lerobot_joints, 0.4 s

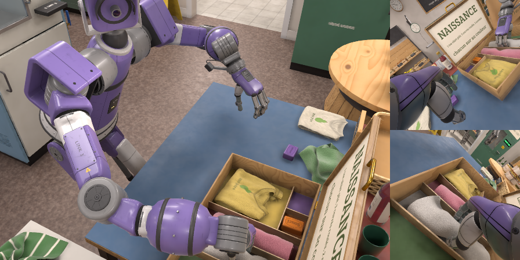R joints 87 38 -56 62 91 -80 -82, 582 -233 845, 11 -12 -99, -7 99 -13, 32, tips 14 23 124, 21 70 125, 5 69 124, -13 71 122. L joints 58 62 -27 139 49 -78 40, 447 187 980, 13 -5 -99, -94 30 -14, 52, tips 15 -14 124, 21 -80 125, 4 -80 125, -13 -81 122. Torso joints 415. Base. Camera 694 -704 1699, -33 67 -66, 89 45 0
{"right_j1.pos": 87.2, "right_j2.pos": 38.4, "right_j3.pos": -55.9, "right_j4.pos": 62.2, "right_j5.pos": 91.2, "right_j6.pos": -80.4, "right_j7.pos": -82.1, "right_grip.pos": 33, "right_thumb_x.pos": 14.4, "right_thumb_y.pos": 23.0, "right_thumb_z.pos": 124.4, "right_index_x.pos": 20.8, "right_index_y.pos": 70.3, "right_index_z.pos": 125.3, "right_middle_x.pos": 4.6, "right_middle_y.pos": 69.5, "right_middle_z.pos": 123.9, "right_ring_x.pos": -12.8, "right_ring_y.pos": 71.0, "right_ring_z.pos": 122.0, "left_j1.pos": 58.0, "left_j2.pos": 61.9, "left_j3.pos": -26.8, "left_j4.pos": 139.2, "left_j5.pos": 49.4, "left_j6.pos": -77.9, "left_j7.pos": 40.4, "left_grip.pos": 54, "left_thumb_x.pos": 15.1, "left_thumb_y.pos": -13.6, "left_thumb_z.pos": 124.4, "left_index_x.pos": 20.9, "left_index_y.pos": -80.1, "left_index_z.pos": 125.2, "left_middle_x.pos": 4.0, "left_middle_y.pos": -80.3, "left_middle_z.pos": 125.2, "left_ring_x.pos": -12.6, "left_ring_y.pos": -80.8, "left_ring_z.pos": 121.6, "t1.pos": 415.4, "forward.pos": 0.0, "left.pos": 0.0, "turn_left.pos": 0.0}

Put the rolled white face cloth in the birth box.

{"right_j1.pos": 86.6, "right_j2.pos": 39.5, "right_j3.pos": -54.5, "right_j4.pos": 64.1, "right_j5.pos": 92.6, "right_j6.pos": -80.1, "right_j7.pos": -81.5, "right_grip.pos": 48, "right_thumb_x.pos": 15.0, "right_thumb_y.pos": 17.9, "right_thumb_z.pos": 124.5, "right_index_x.pos": 20.8, "right_index_y.pos": 75.7, "right_index_z.pos": 125.3, "right_middle_x.pos": 3.9, "right_middle_y.pos": 85.6, "right_middle_z.pos": 125.5, "right_ring_x.pos": -12.8, "right_ring_y.pos": 76.4, "right_ring_z.pos": 122.0, "left_j1.pos": 58.0, "left_j2.pos": 62.0, "left_j3.pos": -26.8, "left_j4.pos": 139.2, "left_j5.pos": 49.5, "left_j6.pos": -77.8, "left_j7.pos": 40.3, "left_grip.pos": 54, "left_thumb_x.pos": 15.2, "left_thumb_y.pos": -13.8, "left_thumb_z.pos": 124.4, "left_index_x.pos": 20.9, "left_index_y.pos": -79.8, "left_index_z.pos": 125.2, "left_middle_x.pos": 4.0, "left_middle_y.pos": -80.0, "left_middle_z.pos": 125.2, "left_ring_x.pos": -12.6, "left_ring_y.pos": -80.6, "left_ring_z.pos": 121.6, "t1.pos": 415.4, "forward.pos": -0.1, "left.pos": 0.3, "turn_left.pos": 0.0}
